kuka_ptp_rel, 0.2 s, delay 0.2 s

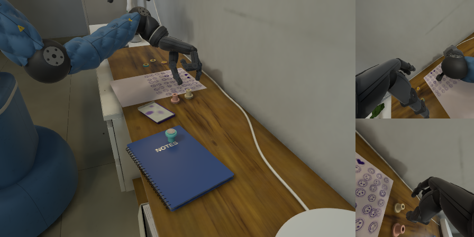R joints 55 10 -41 83 -24 -87 43, 718 -206 70, 6 -44 -90, 95 -24 19, 24, tips 17 18 124, 26 74 125, 6 43 75, -13 40 66. L joints 84 10 -58 114 28 -116 68, 597 10 277, 0 0 -100, -100 0 0, 96, tips 17 13 122, 29 -106 123, 6 -107 125, -18 -107 121. Torso joints 57. Camera 467 -859 380, 26 80 -55, 95 -32 -2

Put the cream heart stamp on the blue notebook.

R: PTP_REL {A1 0.01, A2 -0.21, A3 -0.70, A4 -0.77, A5 -1.07, A6 0.03, A7 0.32}
R: GRIP(18.7)
R: SET_thumb({thumb_x 0.1, thumb_y 6.5, thumb_z 0.0})
R: SET_index({index_x -0.3, index_y -3.5, index_z 0.0})
